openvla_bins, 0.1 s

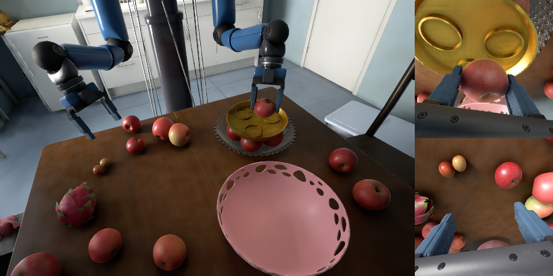R -317 -37 672, 43 79 43, 47 -60 65, 94. L 187 -99 712, -8 97 23, 94 15 -29, 68. Base. Camera 544, -6 -76 -65

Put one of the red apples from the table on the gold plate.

128 128 128 128 128 128 255 119 138 125 128 129 127 173 128 128 128
